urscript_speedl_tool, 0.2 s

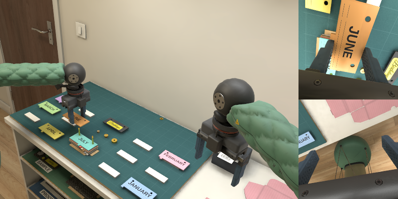R 207 515 543, 0 100 0, 64 0 -77, 110. L -261 703 996, 0 100 0, 62 0 78, 49. Camera 1606, 3 51 86, 100 -6 0

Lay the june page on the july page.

speedl(in_tool([0.001, -0.002, 0.000, 0.00, 0.00, 0.00]), a=5) # right
rq_move(0) # right
speedl(in_tool([-0.194, -0.082, 0.007, 0.00, 0.00, 0.00]), a=5) # left
rq_move(153) # left
